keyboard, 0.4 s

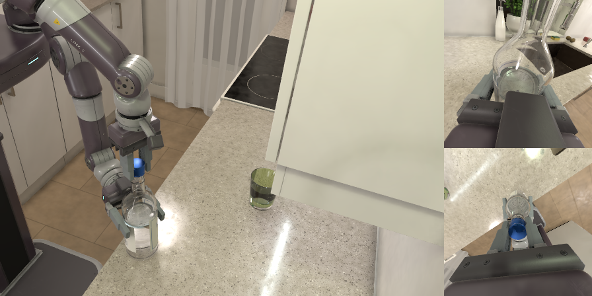R -133 582 650, -1 100 1, -69 0 -72, 33. L -121 742 638, 62 21 -76, -78 1 -63, 83. Camera 857, 6 62 79, 100 -9 0

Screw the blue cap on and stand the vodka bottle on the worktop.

R> a3 f2 w1 x33 L> x10
